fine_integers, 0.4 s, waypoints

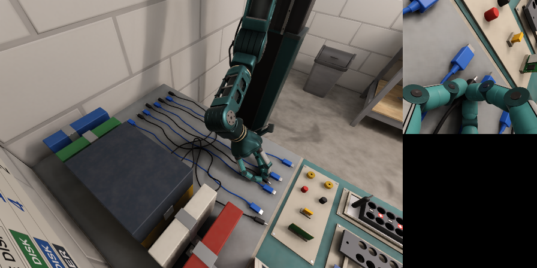R 395 242 19, 13 75 -65, 91 18 38, 4, tips 0 -12 152, 3 2 147, -13 8 152. Base. Camera 740 236 542, -53 -36 -77, -59 81 3
39471,24160,1850,-14643,-21204,-10672,372,0,-1220,15179,278,160,14739,-1305,754,15170,0,0,0

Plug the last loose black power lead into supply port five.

39434,24162,2033,-14696,-21166,-10684,0,0,-326,14709,-122,-40,14539,-103,52,14568,-1,0,-1
